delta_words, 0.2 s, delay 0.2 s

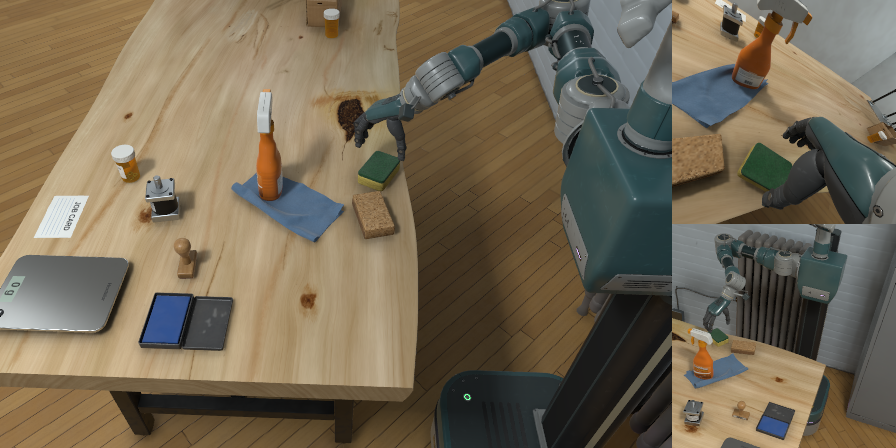R 97 753 973, 0 100 -1, -87 0 50, 85, tips 15 -3 124, 21 97 125, 4 97 125, -13 98 122, -27 96 106. Camera 841, 0 71 70, 100 0 0

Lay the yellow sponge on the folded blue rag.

R right 1 down 19 away 1t500500500i500500500m500500500r500500500l499502500
